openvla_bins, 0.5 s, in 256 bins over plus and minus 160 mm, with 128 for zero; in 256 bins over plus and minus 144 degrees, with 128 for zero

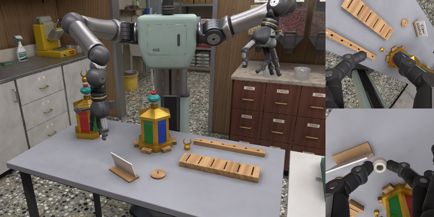R -239 103 1146, 2 94 35, -47 -30 83, 17, tips 0 -18 144, 23 81 144, 0 17 146, -23 79 145. L 335 -158 1078, -36 93 12, -91 -32 -27, 40, tips 0 30 145, 23 -103 129, 0 -28 147, -23 -102 129. Base. Camera 1489, -2 -93 -36

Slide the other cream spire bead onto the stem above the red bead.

174 26 137 127 112 122 4 128 128 128 128 128 128 128 128 128 128 128 128 128 128 128 128 128 128 82 128 128 128 128 128 128 128 128 128 128 128 128 128 128 128
